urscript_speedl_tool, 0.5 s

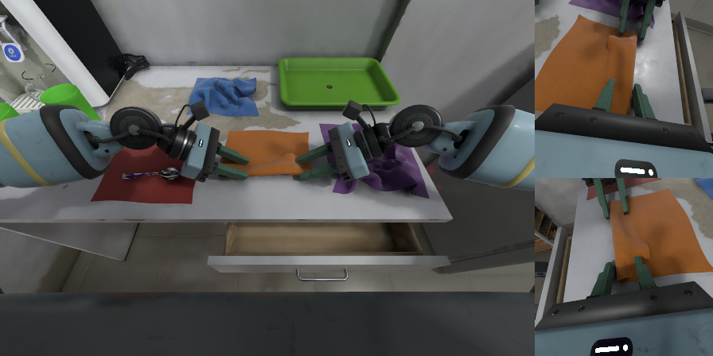R 86 357 257, -81 58 -1, -1 0 100, 37. L -57 357 257, 81 59 1, 0 1 -100, 32. Base. Head 0 57. Camera 495, 0 84 54, 100 0 0

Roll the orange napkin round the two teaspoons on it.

speedl(in_tool([0.000, 0.002, 0.000, 0.00, -0.01, 0.00]), a=5) # right
rq_move(186) # right
speedl(in_tool([0.000, -0.001, 0.000, 0.00, 0.01, 0.00]), a=5) # left
rq_move(198) # left
set_base([0.000, 0.000, 0.000])
set_head([0.00, 0.00])
